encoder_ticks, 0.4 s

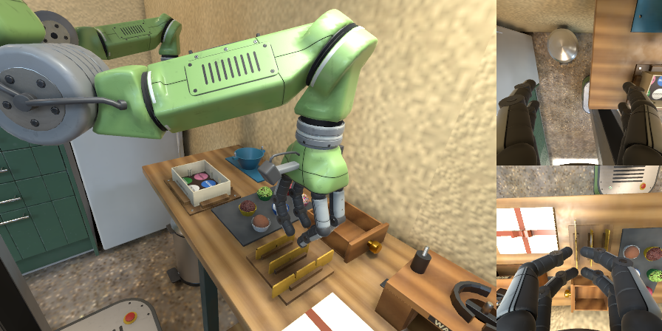R joints 29 -14 43 75 48 -132 -70, 414 -379 122, 0 0 -100, 0 100 0, 11, tips 18 -17 145, 18 10 144, -18 10 144, -18 -10 144. L joints 12 -29 75 55 136 126 -147, 444 277 157, 0 0 -100, 0 -100 0, 126, tips 18 74 147, 18 -74 147, -18 -74 147, -18 74 147. Torso joints 838. Base. Camera 161 -583 388, 51 73 -45, 83 -56 3
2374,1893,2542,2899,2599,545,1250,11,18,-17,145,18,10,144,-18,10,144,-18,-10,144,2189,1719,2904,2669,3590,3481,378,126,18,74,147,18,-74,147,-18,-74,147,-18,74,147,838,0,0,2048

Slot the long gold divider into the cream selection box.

2374,1945,2480,2863,2549,623,1199,0,18,-17,147,18,13,146,-18,14,146,-18,-14,146,2188,1719,2904,2670,3590,3481,378,126,18,74,147,18,-74,147,-18,-74,147,-18,74,147,838,0,0,2048
